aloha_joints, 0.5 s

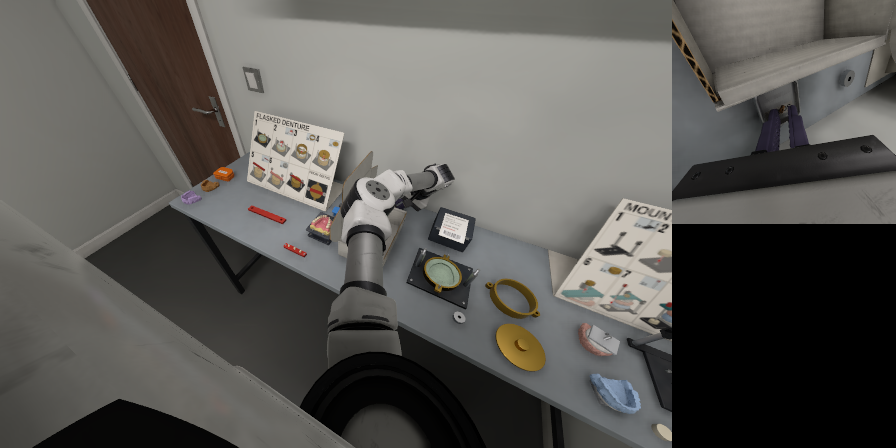R joints -28 92 112 56 106 82 147, 929 130 28, 12 50 -86, -4 87 50, 13. Torso joints 676. Base. Head 28 47. Camera 241 37 627, 60 32 -73, 46 -89 0
[-0.483, 1.606, 1.955, 0.978, 1.853, 1.424, 2.568, 0.12, 0.676, 0.000, 0.000, 0.000, 0.481, 0.821]

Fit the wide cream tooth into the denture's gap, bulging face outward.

[-0.494, 1.651, 1.937, 1.004, 1.827, 1.466, 2.563, 0.12, 0.676, 0.000, 0.000, 0.000, 0.480, 0.821]
